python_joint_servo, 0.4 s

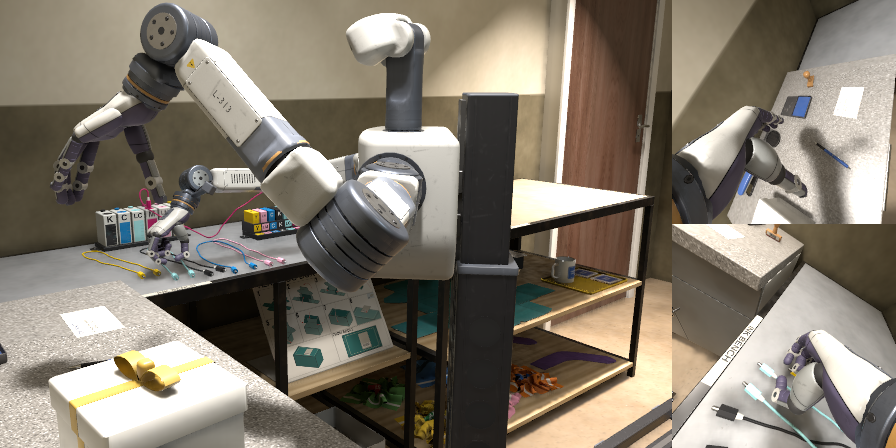R joints 70 46 -70 88 92 -59 -7, 600 -158 31, -15 14 -98, 69 72 0, 9, tips 18 29 107, 18 65 108, 6 43 74, -10 40 66, -21 39 59. L joints 98 88 -53 108 91 -98 20, 420 460 315, 0 0 -100, -100 0 0, 96, tips 15 12 123, 21 -106 124, 4 -106 125, -13 -107 122, -28 -104 102. Torso joints 576. Base. Camera 38 1239 458, 11 -97 -22, -99 -12 0
right.servo_j([1.222, 0.804, -1.221, 1.536, 1.609, -1.038, -0.120])
right.gripper.move(0.009)
right.move_thumb(0.018, 0.029, 0.107)
right.move_index(0.018, 0.065, 0.108)
right.move_middle(0.006, 0.043, 0.074)
right.move_ring(-0.010, 0.040, 0.066)
right.move_little(-0.021, 0.039, 0.059)
left.servo_j([1.704, 1.530, -0.926, 1.881, 1.592, -1.704, 0.348])
left.gripper.move(0.096)
left.move_thumb(0.015, 0.012, 0.123)
left.move_index(0.021, -0.106, 0.124)
left.move_middle(0.004, -0.106, 0.125)
left.move_ring(-0.013, -0.107, 0.122)
left.move_little(-0.028, -0.104, 0.102)
torso.move(0.576)
base.move(0.000, 0.000, 0.000)

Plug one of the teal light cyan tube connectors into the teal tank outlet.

right.servo_j([1.168, 0.801, -1.235, 1.542, 1.568, -0.982, -0.120])
right.gripper.move(0.010)
right.move_thumb(0.017, 0.029, 0.106)
right.move_middle(0.006, 0.044, 0.074)
